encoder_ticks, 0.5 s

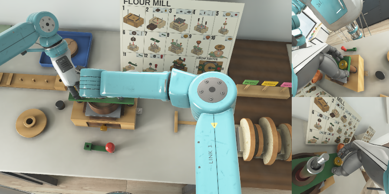R joints 92 8 -104 91 62 -102 135, 478 -60 167, 0 0 -100, 64 -77 0, 46, tips 15 16 124, 24 76 125, 6 77 125. L joints 85 20 -92 57 122 -91 -105, 478 120 168, 0 0 -100, 77 64 0, 47, tips 15 -15 124, 23 -77 125, 6 -77 125. Torso joints 408. Base. Camera 119 -123 918, 42 1 -91, 6 -100 2
3094,2136,862,3087,2754,885,3580,46,15,16,124,24,76,125,6,77,125,3017,2281,1002,2701,3436,1013,848,47,15,-15,124,23,-77,125,6,-77,125,408,0,0,2048

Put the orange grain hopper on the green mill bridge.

3121,2148,860,3113,2769,886,3577,41,15,20,124,24,73,125,7,73,125,3021,2283,1003,2704,3437,1011,852,47,15,-16,125,24,-77,125,7,-77,126,408,0,0,2048
